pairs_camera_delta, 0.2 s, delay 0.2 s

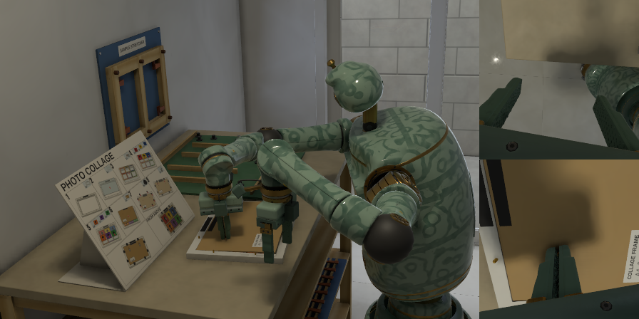R -38 200 1659, 11 91 39, 99 -9 -6, 3. L 85 194 1367, 5 94 35, 47 -33 82, 86. Base. Camera 791, -6 -94 -35

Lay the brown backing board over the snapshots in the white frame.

R: position x=-3 y=+3 z=-1 rotation rx=-2.2 ry=-0.5 rz=+1.8 grip=-3 | L: position x=+0 y=+0 z=+0 | base forward=+0 left=+0 turn_left=+0.0
